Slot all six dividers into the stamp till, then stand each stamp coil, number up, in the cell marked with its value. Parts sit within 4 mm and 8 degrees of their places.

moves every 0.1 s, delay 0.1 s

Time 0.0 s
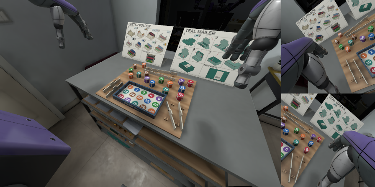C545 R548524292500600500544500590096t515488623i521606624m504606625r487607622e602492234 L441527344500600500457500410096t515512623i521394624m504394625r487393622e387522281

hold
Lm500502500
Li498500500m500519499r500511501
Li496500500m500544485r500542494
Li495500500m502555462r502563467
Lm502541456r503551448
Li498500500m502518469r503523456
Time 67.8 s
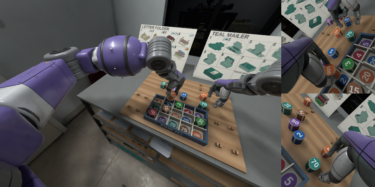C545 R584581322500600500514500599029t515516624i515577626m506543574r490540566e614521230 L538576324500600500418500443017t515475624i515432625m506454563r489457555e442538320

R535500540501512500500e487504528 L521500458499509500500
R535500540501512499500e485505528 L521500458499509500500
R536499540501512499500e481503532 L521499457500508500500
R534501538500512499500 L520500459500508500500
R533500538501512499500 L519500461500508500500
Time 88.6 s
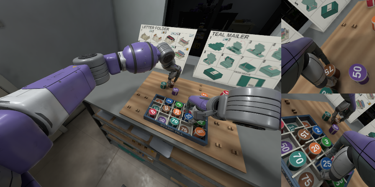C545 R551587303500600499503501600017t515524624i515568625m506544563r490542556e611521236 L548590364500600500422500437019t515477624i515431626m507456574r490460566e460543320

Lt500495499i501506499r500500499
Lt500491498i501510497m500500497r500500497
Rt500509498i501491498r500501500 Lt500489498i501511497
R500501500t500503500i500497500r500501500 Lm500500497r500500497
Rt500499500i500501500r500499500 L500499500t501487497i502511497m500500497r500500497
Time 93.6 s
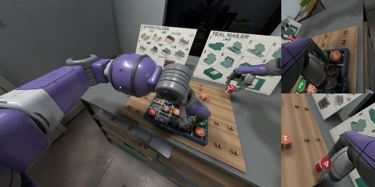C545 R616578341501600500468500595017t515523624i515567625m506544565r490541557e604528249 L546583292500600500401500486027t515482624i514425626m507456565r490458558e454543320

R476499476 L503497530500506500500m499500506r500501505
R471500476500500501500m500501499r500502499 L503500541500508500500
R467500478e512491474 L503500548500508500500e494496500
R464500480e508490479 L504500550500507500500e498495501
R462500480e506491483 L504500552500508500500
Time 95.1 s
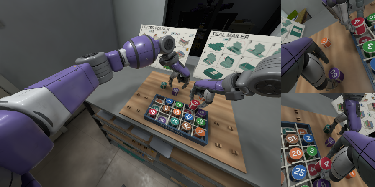C545 R558578314501600500468500595017t515523624i515567625m506545563r490543556e612517233 L550584347500600500402500520030t515484624i515423626m506457574r490460566e463542320

R500508499
hold
hold
hold
R501506501 L500506499t500495500i500506500
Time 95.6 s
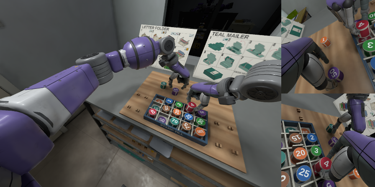C545 R557581313500600500468500595017t516524624i515567625m506545563r490543556e612518234 L550584347500600500402500520030t515484624i515423626m506457574r490460566e463542320

R501512502 L500512499
R501514501 L500513500t500495500i500506500
R500512501 L500510500t500496500i500506500
R500509500 L500506500t500496500i500506500
R500505500 Lt500496500i500506500
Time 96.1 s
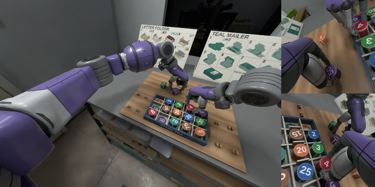C545 R557586314500600500468500595017t516524624i515567625m506545563r490543556e612521235 L550589347500600500402500520021t515479624i515429626m506457574r490460566e462545319

Lt500501500i500502500
Rt500512498 Lt501496499i501506498m500500499
R500500500 Lt501491498i502510497m500500497r500500497
Lt501487498i502512497
Rt500509498i501491498 L500499500m500500497r500500497
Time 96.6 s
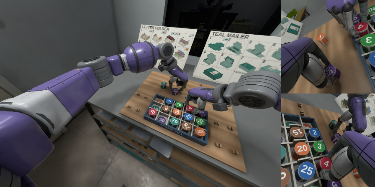C545 R557587314500600500468500595017t515524624i515567625m506545563r490543556e612521235 L550590347500600500402500520018t515478624i515433625m506457573r490460565e462545319

Rt500503499i500497499 L500492500m500500497r500500497
Rt500499500i500501500 L500484500t501489497i501511497m500500497
Rt500499500i500501500 L499476499m500500497r500500497
R500499500t500498500i500502500 L496473498500499500500
R500492500t500498500i500502500 L488478493500497500500m500500497r500499497e482488503
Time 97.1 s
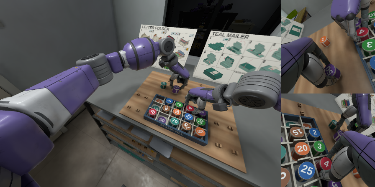C545 R557587314500600500468500595020t515522624i515569625m506545563r490543556e612522235 L549583347500600500402500520017t515477624i516433625m506456568r490460560e462543320

R500486500t500495500i500507500m500500502r500499502 L479485488500495500500
R503485500500498500500t500495500i500508500m500499506r500499505 L472493481499494500500m500500497r500499498
R510488501500496500500r500499505 L468498476499493500500
R524493505500492500500m500500506r500499505 L469500472499493500500m500499498r500499499
R537498509500488500500m500500506r500499505 L472501469500493501500e463496494
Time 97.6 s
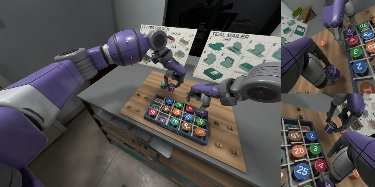C545 R559581314500600500465500594029t515517624i514577625m506544568r490542560e613519233 L538576339500600500401500510017t515477624i515433625m506456564r490458557e446540320

R542500514500487500500r500499504 L477500467500494501500
R542500518500486500500r500499503 L481500465499494500500
R536500523500486500500m500500501 L485501463499493500500
R528501527500486499500e490511523 L489500462499493500500
R520501531500486499500e484510532 L493500461499493500500
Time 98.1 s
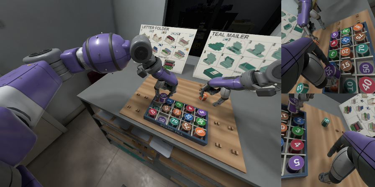C545 R579581323499600500444500583030t515516624i515578625m506544574r490540565e613525233 L526576321500600501400500497018t515477624i515433625m506455563r490458556e429539316

R512500531501486500500e480509535 L497500464499494500500
R506502525501488500500 L500502472499495501500
R502503518500490499500 L501505480500496501500
R501507510 L501509490500497500500
R500509503 L500510497
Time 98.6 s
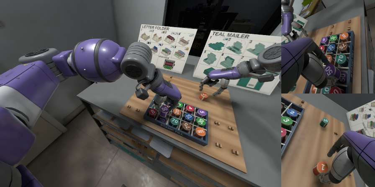C545 R585581337499600500426500567030t515516624i515578625m506544574r490540566e603530250 L525577303500600500401500486018t515477624i515433625m506455563r490458556e428539316

R501506500501500500500 L500507499
R501502500
hold
R500500500
R500501500t500503500i500497500 L500501501
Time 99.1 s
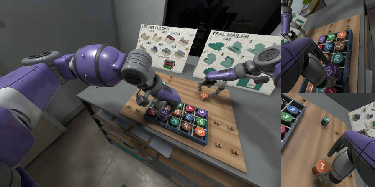C545 R585584338500600500425499566030t515516624i515578625m506544574r490540566e602531251 L525580303500600500401500485018t515477624i515433625m506455563r490458556e428540316

R500506500t500505500i500495500 L500507502
R500512499499500499500t500505500i500495500 L499513502
R500513499t500504500i500494500 L499514501e498503498
R500510500t500504500i500494500 L500513500
R500505500t500504500i500494500 L500509500
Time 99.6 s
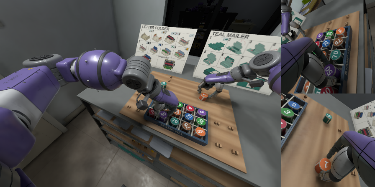C545 R585588337501600499425501566021t515521624i515571626m506544574r490540566e602533251 L525585303500600500401500485018t515477624i515433625m506455563r490458556e427542315

Rt500504500i500494500 L500505500
Rt500501500i500498500 L500502500
Rt500505499i501494498m500500499
Rt501509498i502490497m500500497r500500497
Rt501512497i502488497
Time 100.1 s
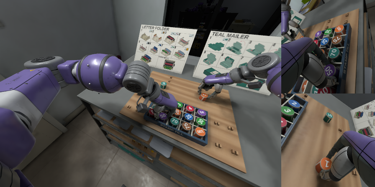C545 R585589337501600499425501566018t515523624i515568625m507544573r490540566e602534251 L525588303500600500401500485018t515477624i515433625m506455563r490458556e427543315

Rm500500497r500500497 Lt501492499i501508498r500499499
Rm500500497r500500497 L500501500t500497500i500503500r500499500
Rm500500497 Lt500501500i500499500r500501500
Rm500500497r500500497 Lt500501500i500499500r500501501
L500500500t500502500i500499500
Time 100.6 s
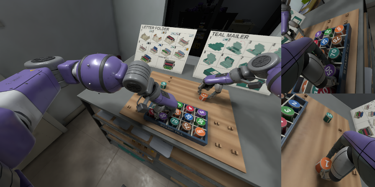C545 R585589337501600500425501566017t515524624i515567625m507544568r490540561e602534251 L525588303500600500401500485019t515478624i515432626m506455563r490458556e427543315

Rm500500497r500501497 L500493500t500503500i500498500
L500486501t500506500i500493500m500500502r500500501
R500500500m500500497r500501498 L501484503500501500500t500506500i500492500m500501505r500501505
L501486507t500503500m500502507r500501505
Rm500501498r500501499 L504493519500502500500m500501507r500501506
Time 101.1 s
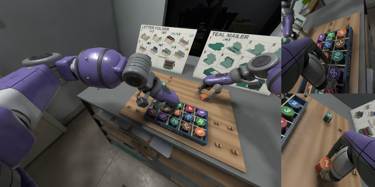C545 R585589337501600500425501566017t515524624i515567625m507544564r490542557e602534251 L525582304500600500401500486029t515484624i515424626m506456567r490459560e428541315

R500499500 L507497533500503500500m500500505r500501505
R500492501 L509500543500504500500m500499504
R499482501 L510500549500504500500
R497474500500501500500 L510500552500504500500e514498505
R493471499500503500500 L510500553501504500500e519497506
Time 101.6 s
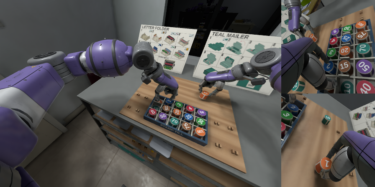C545 R585584338501600500425501566017t515524624i515567625m507545563r490542556e602532251 L529581325499600499400499492029t515484624i515423626m506456574r490460566e431541316

R481479497500507500500 L510500552501504500500
R467488496500510500500e506482491 L510500552501504499500
R456496495500511501500 L510500550501503499500
R449498494500511501500 L509501547501503500500
R446500494500511500500 L507502536501503500500
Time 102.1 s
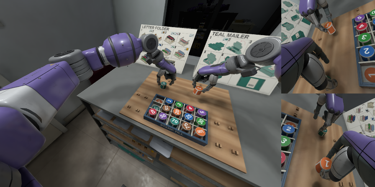C545 R569576335500600500437501577017t515524624i515567625m507545563r490542556e604523248 L534581353500600499400500500029t515484624i515423626m506456574r490460566e444540320

R447500494500512500500e489476508 L504504523501503500500
R445500494500512501500 L502507512
R445500494500512501500 L500508504
R448500494500512500500 L499506501
R450500494500512500500
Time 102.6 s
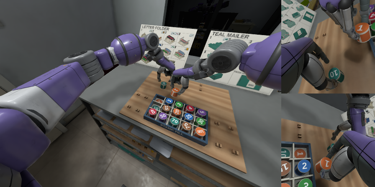C545 R540576332501600500454501589017t515524624i515567625m507545563r490542556e597512253 L535584361500600500400500503029t515484624i515423626m506456574r490460566e454541320

R461502496500511501500e476486516
R473505497500509501500e481490512
R487508498500505501500e491499507
R496511499
R500508500500501500500
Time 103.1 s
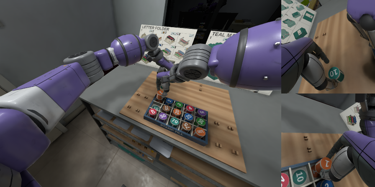C545 R524580330500600500468500595017t515524624i515567625m507545563r490542556e587507260 L535584361500600500400500503029t515484624i515423626m506456574r490460566e454542320

hold
hold
hold
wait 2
R501506500 L500507499t500495500i500506499
R502513500t502511498r500501499 L500513498
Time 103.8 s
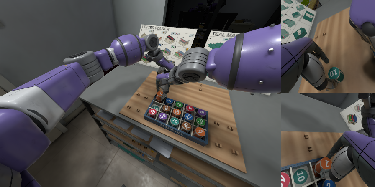C545 R524581330500600500468500595017t515524624i515567625m507545563r490542556e586507261 L535584361500600500400500503029t515484624i515423626m506456574r490460566e453542320

R502515500 L500514499i500505500
R501512500 L500510500t500496500i500504500
R500508500 L500505500
R500505500 L500502500t500497500i500504500
R500502500 Lt500496500i500504500
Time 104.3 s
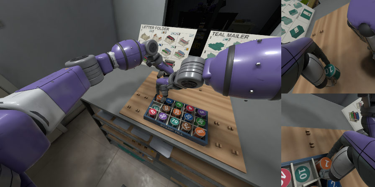C545 R525587330500600500468500595017t516524624i515567625m507545563r490543555e587511262 L535590361500600500400500503020t515478624i515430625m506456574r490460566e453545320

Lt500501500i499500500
Lt500496499i500503499m500500499
Lt501491498i501508498m500500497r500500497
Rt501509498i501491498 Lt501489498i502510498
R500501500t500503500i500497500 Lm500500497r500500497
Rt500499500i500501500 Lt501489498i501511498m500500497r500500497
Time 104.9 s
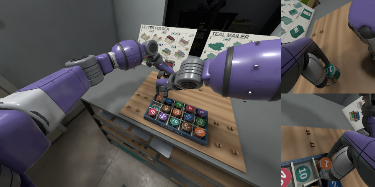C545 R525587330500600500468500595018t516524624i515568625m507545563r490543555e587511262 L535590361500600500400500503017t515476624i516432625m506456571r490460563e453545320

Rt500499500i500501500 Lm500500497
Rt500498500i500502500 Lm500500497r500500497
R500498500t500498500i500502500 Lm500500497r500499497
R500496500t500494500i500507500m500500502r500499502
R500492500t499493500i500507500m500499506r500499505 Lm500500497r500499498
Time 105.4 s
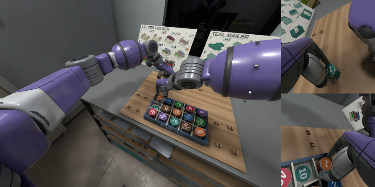C545 R525587330500600500468500595022t516521624i515571626m507545563r490543555e587511262 L535590361500600500400500503017t515475624i515432625m506456567r490459558e453545320

R500489500t499496500r500499505 L500499500
R502487499m500500506r500499505e500489496 L500494500m500500497r500499498
R505485497m500500506r500499505 L500486500500499500500
R514482492500501500500r500499504 L500478499
R524482486r500499503 L499474497500499500500e496485502
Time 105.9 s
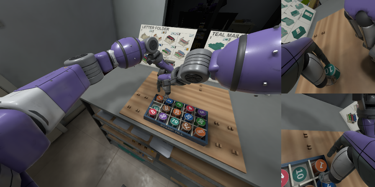C545 R527580329500600500469500595030t515516624i515577626m507544572r490541563e588507260 L535586361500600500400500502017t515475624i515432625m506456563r490458556e453543320

R534481481500501500500r500499502 L497476491500495500500
R540481478500501500500 L494482483500491500500
R541482477500502500500e527492461 L489491473500489501500
R542482477e524493459 L486497464499488500500
R544483476499501500500 L483500458499488500500
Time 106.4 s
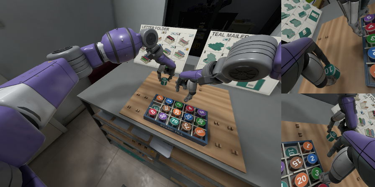C545 R547570318500600501471499596029t515516624i515577626m507544574r490540566e601502243 L532576352499600501401499488017t515475624i515432625m506456563r490458556e444538320

R543486476499501500500e525512458 L483501457499488500500
R543488476500502500500e523516458 L484500457499487500500
R543492476e518513458 L485500457499488500500
R544495476499502500500 L485500459499488500500
R542498477 L486501465499488500500
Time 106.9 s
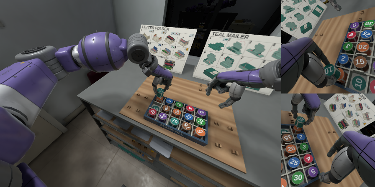C545 R571563305500600501474499596029t515516624i515577626m507544574r490540566e614507220 L523576329500600500406500465017t515475624i515432625m506456563r490458556e427536316

R540499479 L491503476499489500500
R537500480500502499500e507520469 L495506485499492500500
R527500485e504515478 L497509493
R516500491499501500500e501506488 L499509498500499501500e500500500
R507500497 L500507500
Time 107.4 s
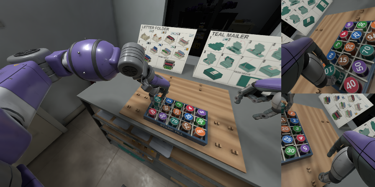C545 R589563295500600500476500597029t515516624i515577626m507544574r490540566e619516201 L519580319500600500412500452017t515475624i515432625m506456563r490458556e423537314

R502500500
hold
R500500500 Lt500490498m500499500r499499500
L499501500
L499507500
L499513500
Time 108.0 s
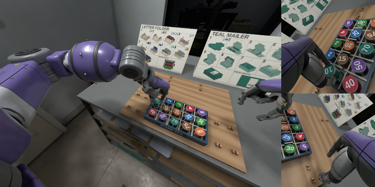C545 R590563295500600500477500597029t515516624i515577626m507544574r490540566e619516201 L519581319500600500412500452017t515476624i515432625m506455563r489457556e423538314

L499514500
L499512500
L500509500
L500505500
L500502500
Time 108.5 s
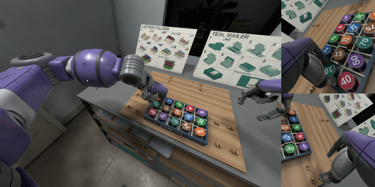C545 R590563295500600500477500597029t515516624i515577626m507544574r490540566e619516201 L519587319500600500412500452017t515476624i515432625m506455563r489457556e422540313

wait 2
L500500500
hold
L501499499
L502499498
L502500499
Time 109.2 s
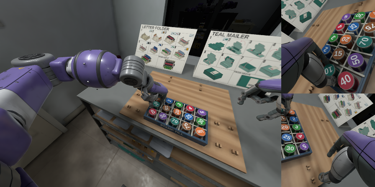C545 R590563295500600500477500597029t515516624i515577626m507544574r490540566e619516201 L519587319500600500412500452017t515476624i515432625m506455563r489457556e422541313

L500502500
L500502500
hold
hold
hold
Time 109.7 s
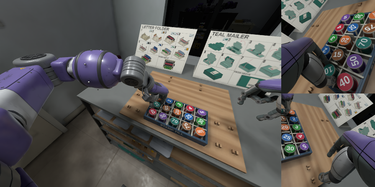C545 R590563295500600500477500597029t515516624i515577626m507544574r490540566e619516201 L520587319500600500412500452017t514476624i515432625m506455563r489457556e423541314

L499502500t501495499i501506499
Lt500499500i500501500
L500503500t500501500i500499500
L500502500t500502500i500499500
L499496500t500503500i500498500
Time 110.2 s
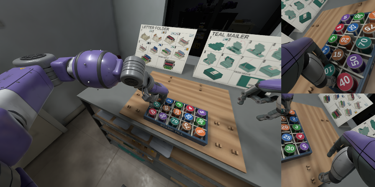C545 R590563295500600500477500597029t515516624i515577626m507544574r490540566e619516201 L520587319500600500412500452019t515476624i515430626m506455563r489457556e423541314

L499489500t500504500i500498500
L498479502t500507500i500493499m500501504r500502504
L496472505500501500500t500505500m500502507r500501505
L490467512500502500500i500496500m500502508r501501505
L483465520500503500500m500500506r501501505e483480493
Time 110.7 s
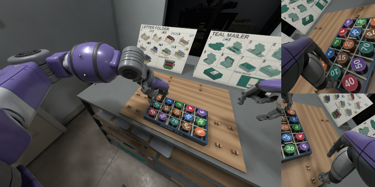C545 R590563295500600500477500597029t515516624i515577626m507544574r490540566e619516201 L519579319500600500412500453028t514483624i515424625m506457567r489458559e422537313

L476467527500503500500m500499504r500501505
L472472532500503500500m500499503r500501504
L472482532500503500500
L475490528500503500500
L483496520500502500500
